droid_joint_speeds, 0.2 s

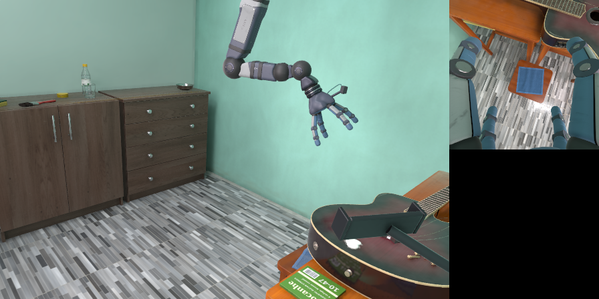R joints -22 -25 125 2 -62 134, 289 113 975, 57 22 -79, -27 -86 -43, 150, tips 0 -86 147, 86 0 147, 0 86 147, -86 0 147. Torso joints 558. Base. Camera 907 -966 1282, -71 63 -32, 65 76 5

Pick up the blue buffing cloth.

[0.00, 0.00, -0.05, 0.00, 0.05, 0.00, 0.00, 0.000, 0.000, 0.000, 0.000, 0.000, 0.000, 0.000, 0.000, 0.000, 0.000, 0.000, 0.000, -0.001, 0.000, 0.000, 0.00]
